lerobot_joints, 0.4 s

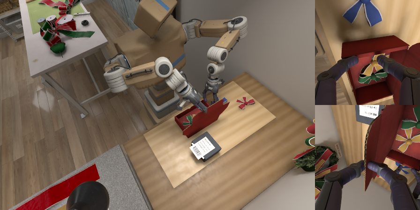R joints 124 11 -95 82 -64 8 -17, 521 -18 1144, 49 38 -79, -85 0 -53, 0, tips 0 -8 145, 0 7 146. L joints 113 23 -104 106 -66 5 -7, 433 122 976, 24 -20 -95, 97 0 24, 32, tips 0 25 146, 0 -24 146. Torso joints 481. Base. Camera 761 -332 1827, -49 18 -85, 51 85 -12
{"right_j1.pos": 123.8, "right_j2.pos": 11.0, "right_j3.pos": -95.1, "right_j4.pos": 82.1, "right_j5.pos": -64.0, "right_j6.pos": 7.9, "right_j7.pos": -17.1, "right_grip.pos": 0, "right_thumb_x.pos": 0.0, "right_thumb_y.pos": -8.0, "right_thumb_z.pos": 145.4, "right_index_x.pos": 0.0, "right_index_y.pos": 7.2, "right_index_z.pos": 145.9, "left_j1.pos": 113.5, "left_j2.pos": 23.3, "left_j3.pos": -104.0, "left_j4.pos": 106.3, "left_j5.pos": -66.0, "left_j6.pos": 5.2, "left_j7.pos": -6.8, "left_grip.pos": 25, "left_thumb_x.pos": 0.0, "left_thumb_y.pos": 24.9, "left_thumb_z.pos": 145.9, "left_index_x.pos": 0.0, "left_index_y.pos": -23.7, "left_index_z.pos": 146.1, "t1.pos": 481.1, "forward.pos": 0.0, "left.pos": 0.0, "turn_left.pos": 0.0}

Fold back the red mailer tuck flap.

{"right_j1.pos": 122.1, "right_j2.pos": 15.7, "right_j3.pos": -95.8, "right_j4.pos": 106.5, "right_j5.pos": -61.7, "right_j6.pos": -18.1, "right_j7.pos": -6.7, "right_grip.pos": 0, "right_thumb_x.pos": 0.0, "right_thumb_y.pos": 16.0, "right_thumb_z.pos": 131.4, "right_index_x.pos": 0.0, "right_index_y.pos": -26.1, "right_index_z.pos": 123.5, "left_j1.pos": 113.2, "left_j2.pos": 23.2, "left_j3.pos": -104.2, "left_j4.pos": 106.0, "left_j5.pos": -65.8, "left_j6.pos": 4.8, "left_j7.pos": -7.0, "left_grip.pos": 27, "left_thumb_x.pos": 0.0, "left_thumb_y.pos": 25.0, "left_thumb_z.pos": 145.9, "left_index_x.pos": 0.0, "left_index_y.pos": -25.6, "left_index_z.pos": 148.2, "t1.pos": 481.0, "forward.pos": -0.2, "left.pos": 0.0, "turn_left.pos": 0.0}
